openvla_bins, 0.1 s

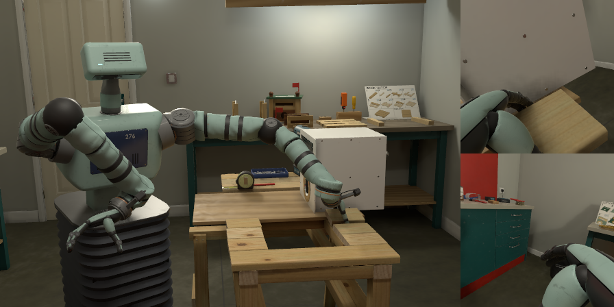R -329 235 1138, 6 86 -50, -95 -11 -30, 81, tips 13 -19 99, 18 97 99, 3 98 101. L 387 217 1594, 43 84 33, 5 35 -94, 81, tips 13 4 105, 17 -95 100, 3 -95 103. Base. Camera 1337, -3 -98 -20

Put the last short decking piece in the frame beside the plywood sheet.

128 128 128 128 128 128 255 128 128 128 128 128 128 128 128 128 128 128 128 128 128 128 255 128 129 128 128 127 127 128 127 127 128 128 128
